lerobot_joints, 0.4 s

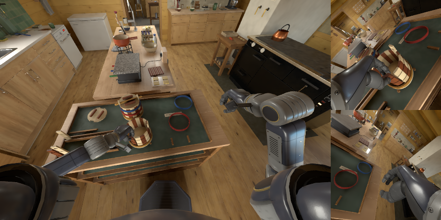R joints 66 47 -50 132 41 -100 23, 430 -269 388, 21 0 -98, 98 -1 21, 23, tips 15 28 124, 24 66 125, 7 66 125, -10 40 66, -22 39 59. L joints 91 62 -128 123 14 -44 50, 382 203 169, 10 -5 -99, -96 24 -11, 5, tips 15 -37 124, 24 -56 126, 6 -57 125, -10 -42 56, -22 -42 51. Torso joints 756. Base. Head 0 52. Camera 107 0 771, 62 0 -78, 0 -100 0
{"right_j1.pos": 66.2, "right_j2.pos": 46.6, "right_j3.pos": -50.3, "right_j4.pos": 131.6, "right_j5.pos": 40.9, "right_j6.pos": -99.8, "right_j7.pos": 22.7, "right_grip.pos": 24, "right_thumb_x.pos": 14.6, "right_thumb_y.pos": 27.9, "right_thumb_z.pos": 124.4, "right_index_x.pos": 23.9, "right_index_y.pos": 65.6, "right_index_z.pos": 125.4, "right_middle_x.pos": 6.6, "right_middle_y.pos": 65.6, "right_middle_z.pos": 125.2, "right_ring_x.pos": -9.8, "right_ring_y.pos": 40.2, "right_ring_z.pos": 65.7, "right_little_x.pos": -21.7, "right_little_y.pos": 38.8, "right_little_z.pos": 59.3, "left_j1.pos": 90.6, "left_j2.pos": 62.4, "left_j3.pos": -127.8, "left_j4.pos": 123.1, "left_j5.pos": 14.4, "left_j6.pos": -43.8, "left_j7.pos": 49.6, "left_grip.pos": 5, "left_thumb_x.pos": 14.7, "left_thumb_y.pos": -37.1, "left_thumb_z.pos": 124.5, "left_index_x.pos": 23.5, "left_index_y.pos": -56.4, "left_index_z.pos": 125.8, "left_middle_x.pos": 5.8, "left_middle_y.pos": -57.2, "left_middle_z.pos": 125.2, "left_ring_x.pos": -10.5, "left_ring_y.pos": -42.3, "left_ring_z.pos": 55.9, "left_little_x.pos": -22.1, "left_little_y.pos": -41.8, "left_little_z.pos": 51.1, "t1.pos": 756.5, "forward.pos": 0.0, "left.pos": 0.0, "turn_left.pos": 0.0, "pan.pos": 0.1, "tilt.pos": 51.6}

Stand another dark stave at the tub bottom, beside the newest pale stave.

{"right_j1.pos": 66.2, "right_j2.pos": 46.6, "right_j3.pos": -50.3, "right_j4.pos": 131.7, "right_j5.pos": 40.9, "right_j6.pos": -99.8, "right_j7.pos": 22.7, "right_grip.pos": 24, "right_thumb_x.pos": 14.7, "right_thumb_y.pos": 27.8, "right_thumb_z.pos": 124.4, "right_index_x.pos": 23.9, "right_index_y.pos": 65.7, "right_index_z.pos": 125.4, "right_middle_x.pos": 6.6, "right_middle_y.pos": 65.6, "right_middle_z.pos": 125.1, "right_ring_x.pos": -9.8, "right_ring_y.pos": 40.9, "right_ring_z.pos": 65.2, "right_little_x.pos": -21.5, "right_little_y.pos": 38.8, "right_little_z.pos": 59.3, "left_j1.pos": 92.1, "left_j2.pos": 61.4, "left_j3.pos": -129.4, "left_j4.pos": 122.5, "left_j5.pos": 12.5, "left_j6.pos": -42.7, "left_j7.pos": 49.8, "left_grip.pos": 0, "left_thumb_x.pos": 16.1, "left_thumb_y.pos": -48.9, "left_thumb_z.pos": 120.8, "left_index_x.pos": 22.2, "left_index_y.pos": -49.6, "left_index_z.pos": 123.6, "left_middle_x.pos": 5.7, "left_middle_y.pos": -52.5, "left_middle_z.pos": 122.5, "left_ring_x.pos": -10.7, "left_ring_y.pos": -42.5, "left_ring_z.pos": 55.6, "left_little_x.pos": -21.4, "left_little_y.pos": -41.0, "left_little_z.pos": 50.8, "t1.pos": 756.5, "forward.pos": 0.0, "left.pos": 0.1, "turn_left.pos": 0.0, "pan.pos": 0.2, "tilt.pos": 51.6}
